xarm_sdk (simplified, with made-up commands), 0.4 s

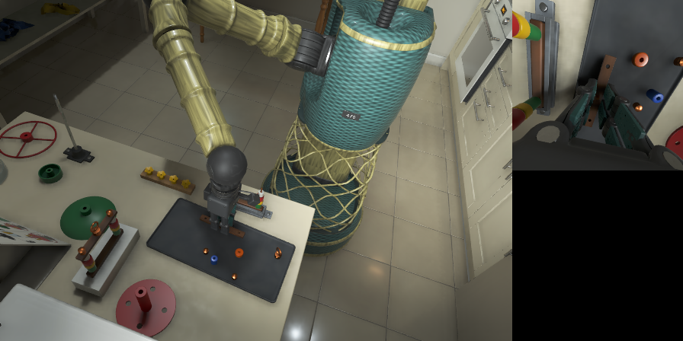R 721 -268 36, 1 0 -100, 100 -10 1, 15. Base. Camera 1188 -121 818, -65 -11 -75, -29 95 11
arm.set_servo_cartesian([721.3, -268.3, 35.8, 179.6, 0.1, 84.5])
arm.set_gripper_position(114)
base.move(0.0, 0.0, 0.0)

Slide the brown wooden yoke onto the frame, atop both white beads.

arm.set_servo_cartesian([720.5, -235.3, 107.4, 179.5, -0.1, 87.8])
arm.set_gripper_position(0)
base.move(-0.2, 0.0, 0.0)
